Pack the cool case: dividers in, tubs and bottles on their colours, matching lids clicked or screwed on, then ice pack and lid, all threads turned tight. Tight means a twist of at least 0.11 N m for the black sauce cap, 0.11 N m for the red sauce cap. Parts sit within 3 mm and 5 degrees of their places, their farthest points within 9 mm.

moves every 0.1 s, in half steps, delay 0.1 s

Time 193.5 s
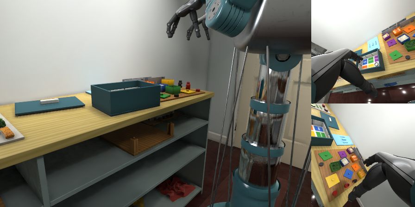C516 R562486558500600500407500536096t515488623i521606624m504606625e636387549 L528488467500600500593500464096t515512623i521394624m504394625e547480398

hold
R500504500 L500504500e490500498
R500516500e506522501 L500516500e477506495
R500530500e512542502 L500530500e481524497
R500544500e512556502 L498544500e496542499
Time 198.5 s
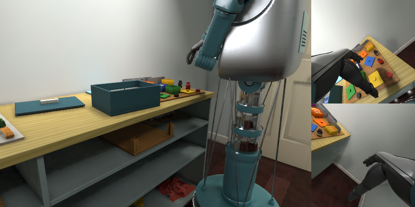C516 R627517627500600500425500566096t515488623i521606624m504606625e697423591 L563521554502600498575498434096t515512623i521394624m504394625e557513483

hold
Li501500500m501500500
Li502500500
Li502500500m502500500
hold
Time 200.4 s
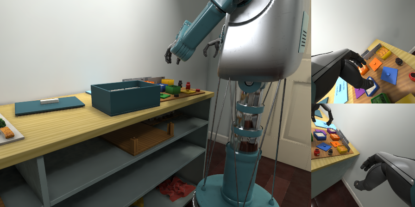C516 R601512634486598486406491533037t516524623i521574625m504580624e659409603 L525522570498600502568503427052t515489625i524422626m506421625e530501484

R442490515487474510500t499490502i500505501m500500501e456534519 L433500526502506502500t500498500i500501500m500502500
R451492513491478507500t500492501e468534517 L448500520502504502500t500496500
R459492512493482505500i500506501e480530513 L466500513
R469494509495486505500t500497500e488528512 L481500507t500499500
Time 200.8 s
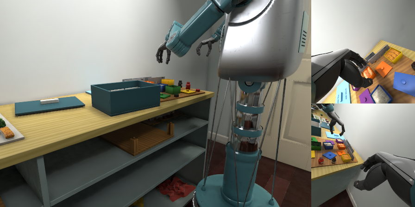C516 R590510637483596477402487518043t515519624i521577625m504578625e648415607 L512522575497600504566505425045t515484624i524425626m506424625e525497485

R479496507497492505500e491520507
R488498504498496502500e495512505
hold
hold
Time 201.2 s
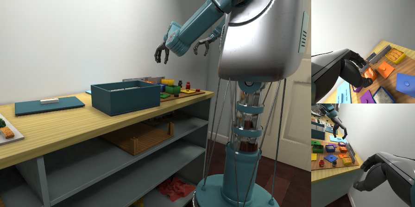C516 R585509638483595472402485511048t515515624i521578626m504578625e646420609 L510522576496600504566505425045t515484624i524424626m506423625e525496485

hold
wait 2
L500498500
R500498500
Re502502498 Le494508503
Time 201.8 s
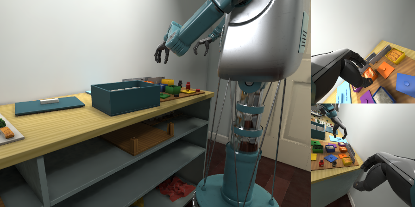C516 R585509638483595472402485511048t515515624i521578626m504578625e646420609 L510522576496600504566506425045t515484624i524424626m506423625e525496485

Re502506498 Le493516505
Re503506495 Le493520505
Re503504495 Le493518507
R500498500e501506494 Le491520507
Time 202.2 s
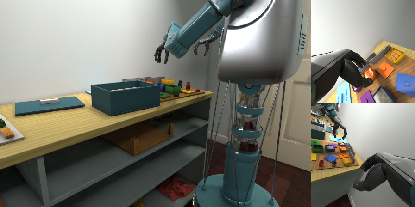C516 R585509638482595473402485511048t515515624i521578626m504578625e647420609 L510522576496600504566506425045t515484624i524424626m506423625e524499486

Re501508494 Le489524510
R500498500e503508491 L500498500e488526512
Re502510490 L500498500500502500500e488528514
Re500512490 Le486528516
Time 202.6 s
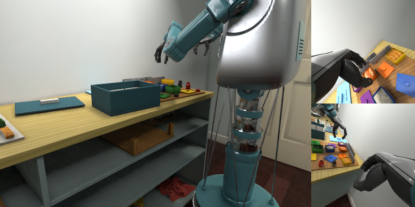C516 R585509638483595473402485511048t515515624i521578626m504578625e647422607 L510522576496600504566506425045t515484624i524424626m506423625e522503488

Re500512490 L500498500e487530518
Re500514488 Le487528520
Re500514488 Le487528520
Re500514488 Le487528520
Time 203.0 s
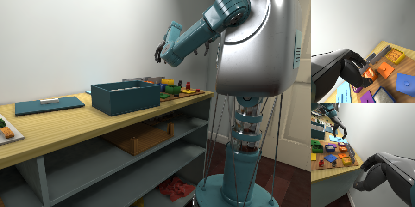C516 R585509638482595473402485511048t515515624i521578626m504578625e647424605 L510521576496600504565506424045t515484624i524424626m506423625e519510492

Re498516488 Le487526520
Re498516488 Le487526520
Re498516486 Le487524522
Re498518486 Le487526522
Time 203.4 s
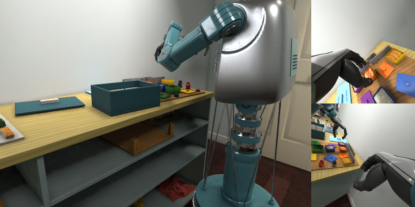C516 R585509638482595473402485511048t515515624i521578626m504578625e647427602 L510521576496600505565506424045t515484624i524424626m506423625e516515496

R500500500e496520486 L500502500e487526524
Re498520486 Le485524524
Re502522488 Le485522524
R500500500e504526489 Le488522526
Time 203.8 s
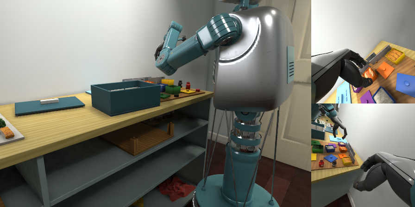C516 R585509638482595473402485511048t515515624i521578626m504578625e647431599 L510521576496600504565506424045t515484624i524424626m506423625e513521501

Re507524491 Le489520524
Re507520493 Le491516518
R500500500e505516495 L500500500e492510513
R500502500e504514497 Le487504508
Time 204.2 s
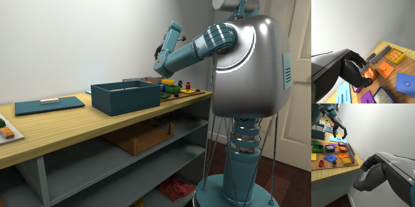C516 R585509638482595473402485511048t515515624i521578626m504578625e648436597 L510521576496600504565506424045t515484624i524424626m506423625e511525505

Re502512500 L500502500e484498500
L500504500e486496498
R500502500 Le490498498
hold
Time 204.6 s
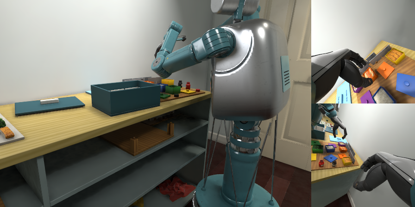C516 R585509638482595473402485511048t515515624i521578626m504578625e649438596 L510521576496600504565506424045t515484624i524424626m506423625e508525506

hold
hold
L485506508t500497500i500504500m500503500e489492492
L468512517t500491500i500509500m500508500e477482483
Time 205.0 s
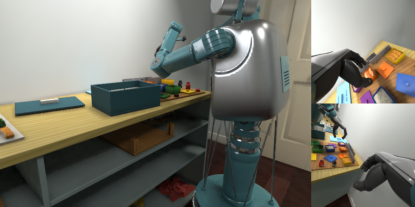C516 R585509638482595473402485511048t515515624i521578626m504578625e649438596 L510522576496600504565506424045t515484624i524424626m506423625e508525506

L448520528t500488500i500513500m500512500e466470477
L433528536t500489500i500509500m500512500e462462473
L417532543t500496500i500507500m500505500e464458477
L408534548t500496500m500504500e480466491
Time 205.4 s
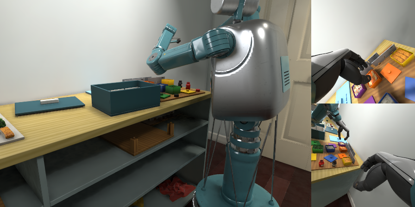C516 R585509638482595473402485511048t515515624i521578626m504578625e649438596 L502524580496600504565506424026t515474625i524434626m506433626e501519502

L404536549t500497499i500503499m500502499
L406538550t501486496i499507497m500508497
L414542547t500499500i500501500m500501500
L425544540t501492498i499503499m500503499
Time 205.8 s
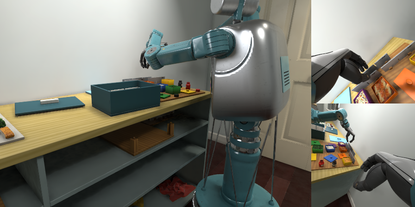C516 R585509638482595473402485511048t515515624i521578626m504578625e649439596 L481533591497600504565505424011t516466623i524441624m506440624e500513503

L444544531t499505501i500496501m500497501
L463544522t499504501
L482540513t499505502
L495530505m500499501
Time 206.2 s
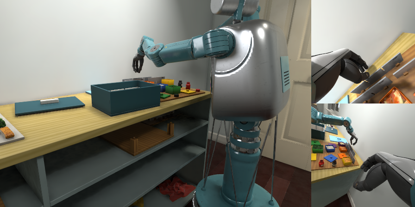C516 R585509638483595473402485511048t515515624i521578626m504578625e649439596 L469541598497600504565505424011t515466623i523440625m506440625e504510509

L500516502
L500506500
hold
hold
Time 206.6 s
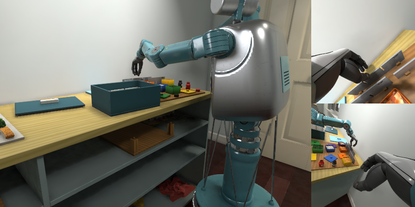C516 R585509638483595473402485511048t515515624i521578626m504578625e649439596 L468545599496600504565506424014t515468625i523439625m506439625e505512509

hold
L500518500
L500536500
L500540500
L500530502t500496500i500502500m500503500
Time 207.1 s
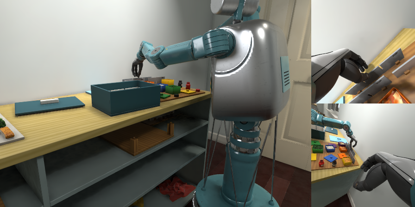C516 R585509638482595473402485511048t515515624i521578626m504578625e649439596 L468548599496600504565506424014t515468625i523439625m506439625e505514509

L500516502t500494500i500504500m500505500
L502510500t500494500m500505500
Lt500494500i500504500m500506500
Lt500495500i500504500m500506500
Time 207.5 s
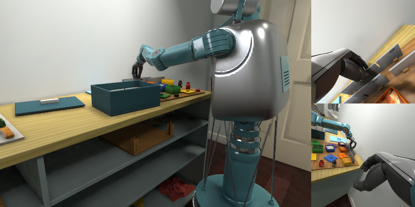C516 R585509638482595473402485511048t515515624i521578626m504578625e649439596 L468553599496600504565506424005t515463625i523442625m506443626e506516509

Lt500499499i500504500m500501499
Lt500499499i500505500m500500499
Lt501488496i499504498m500506497
L500498500t504468486i497512494m499516492
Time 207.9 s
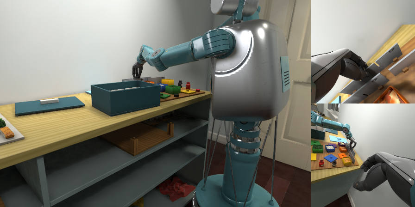C516 R585509638483595473402485511048t515515624i521578626m504578625e649439596 L468554599496600504565506424002t515462625i524446626m506445626e506516509

L500484500t507453470i495521488m497523486
L500462500t509450464i494525486m499526482
L499436496m500526482
L500420486t509452465
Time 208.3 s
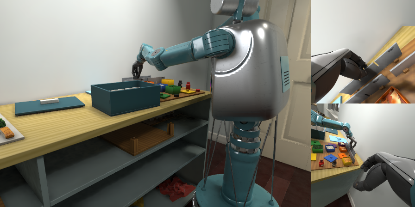C516 R585509638483595472402485511048t515515624i521578626m504578625e649439596 L468550599496600504565506424000t515458624i523446625m506446625e505514509

L498420460e466480465
L498432430e450496439
L498454403
L498472391
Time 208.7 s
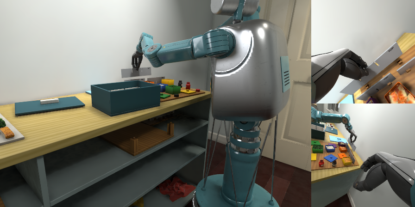C516 R585509638482595472402485511048t515515624i521578626m504578625e649439596 L468534591496600505565506424000t515458624i524446625m506446625e499511502

L497482387
L499488385
L499490385
L499490385
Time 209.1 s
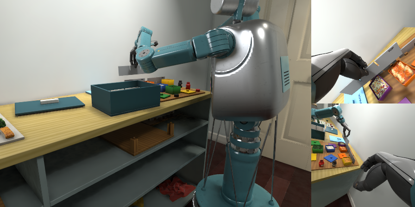C516 R585509638482595472402485511048t515515624i521578626m504578625e649439596 L467529568496600505565507424000t515458624i524446625m506446625e490517483

L499490385
L497490385
L497488385e496496391
L497488385
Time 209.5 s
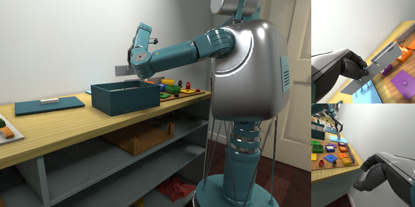C516 R585509638482595472402485511048t515515624i521578626m504578625e649439596 L467527544496600505565507424000t515458624i524446625m506446625e487519462

L499488385
L499490385t508453466m497527482
L497490383
L497490387
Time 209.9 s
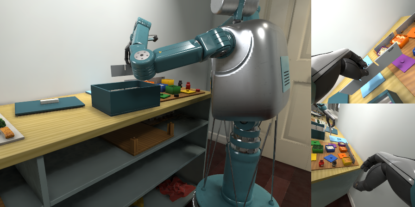C516 R585509638482595472402485511048t515515624i521578626m504578625e649439596 L466524520496600505565507424000t515458624i524446625m506446625e488517438

L498492405
L499494423
L498494434e555406407
L501496437e572352412
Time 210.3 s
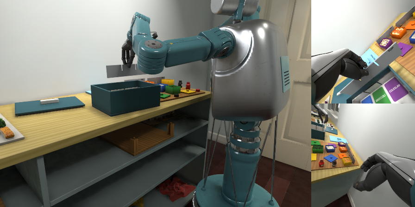C516 R585509638482595472402485511048t515515624i521578626m504578625e649439596 L466523502496600505565506424000t515458624i524446625m506446625e497507415

L500496435e584342429
L500498431e584376451
L496504434
L497514440
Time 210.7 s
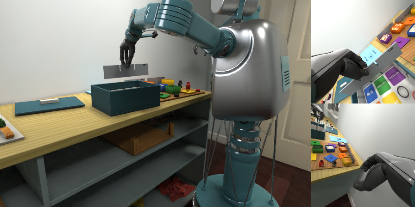C516 R585509638482595473402485511048t515515624i521578626m504578625e649438596 L466522488496600504565506424000t515458624i524446625m506446625e513479400

L497520456
L500522476
L500516490
hold
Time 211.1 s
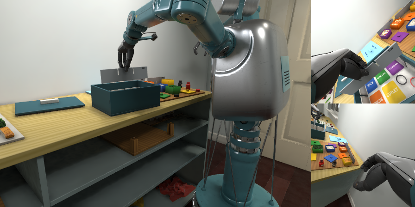C516 R585509638482595472402485511048t515515624i521578626m504578625e649438596 L465526477496600505565506424000t515458624i524446625m506446625e522472396

hold
L502506500503500510500
L502514498507502517500
L504514497504502516500
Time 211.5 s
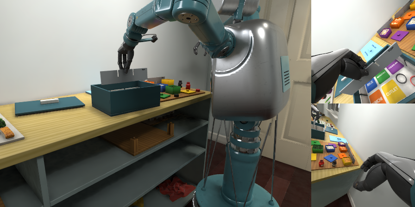C516 R585509638483595473402485511048t515515624i521578626m504578625e649438596 L465527477494600505565508424000t515458624i524446625m506446625e523472396

L504512499t508453467i494525485m497527480
L503510504
L505510503
L502510502502500498500
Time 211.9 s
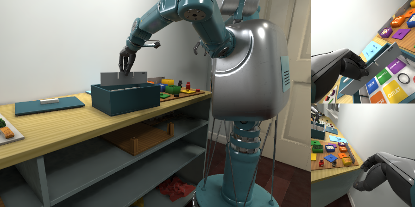C516 R585509638483595473402485511048t515515624i521578626m504578625e649438596 L466530477487599507563514424000t515458624i523446625m506447625e525470395

L500512500504500497500
L498518498504500497500
L497524496502500498500
L498526498502500498500
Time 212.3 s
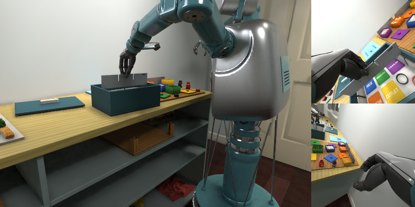C516 R585509638483595473402485511048t515515624i521578626m504578625e649438596 L466532477488599509564515424000t515458624i523446625m506447625e524471395

L500526500
L500520500
L500514500
L500508500
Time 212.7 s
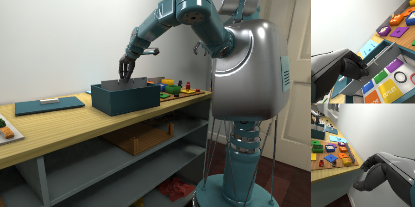C516 R585509638483595473402485511048t515515624i521578626m504578625e649438596 L466537477489599510564515424000t515458624i523446625m506447625e523472395

L500508500
L500508500
L500508500
L500512500t507454468m497527481
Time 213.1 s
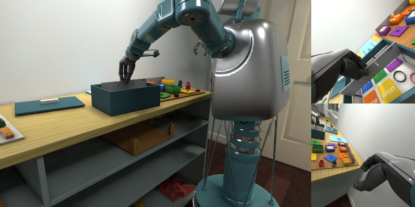C516 R585509638482595473402485511048t515515624i521578626m504578625e649438596 L466539477489599510564515424000t515458624i523446625m506447625e523473395

L500518500
hold
L500520498
hold
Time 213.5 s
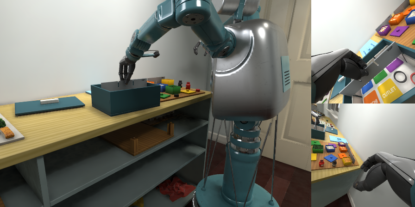C516 R586509638482595473402485511048t515515624i521578626m504578625e649438596 L466539477488599511564516424000t515458624i523446625m506447625e522473395

Lt509452464i495525486m497526483
hold
L502520498
hold
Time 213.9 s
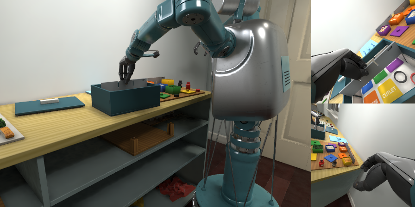C516 R586509638482595472402485511048t515515624i521578626m504578625e649438596 L465539477488599511564516424000t515457623i523446625m506446625e522473395

hold
L502506498
L502492498
L500486500
